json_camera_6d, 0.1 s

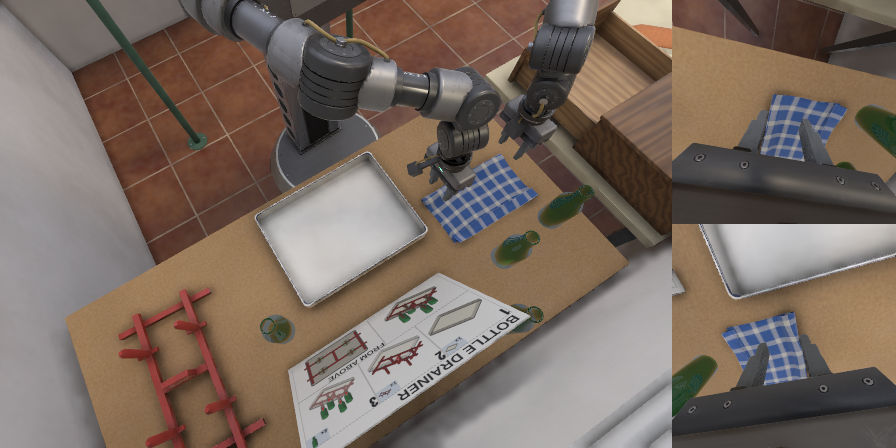R 250 -87 860, 8 38 92, -50 -78 36, 44. L 432 -191 887, 8 38 92, 50 78 -37, 44. Base. Camera 1678, -5 -34 -94
{"right": {"position": [0.250, -0.087, 0.860], "rotation": [-0.861, 0.492, -0.129, -0.503, -0.784, 0.365], "gripper": 0.044}, "left": {"position": [0.432, -0.191, 0.887], "rotation": [0.862, -0.490, 0.128, 0.501, 0.784, -0.366], "gripper": 0.044}, "base": [0.000, 0.000, 0.000]}

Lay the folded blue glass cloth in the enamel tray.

{"right": {"position": [0.245, -0.096, 0.864], "rotation": [-0.860, 0.494, -0.127, -0.507, -0.800, 0.321], "gripper": 0.044}, "left": {"position": [0.427, -0.201, 0.890], "rotation": [0.862, -0.490, 0.129, 0.504, 0.803, -0.319], "gripper": 0.044}, "base": [0.000, 0.000, 0.000]}
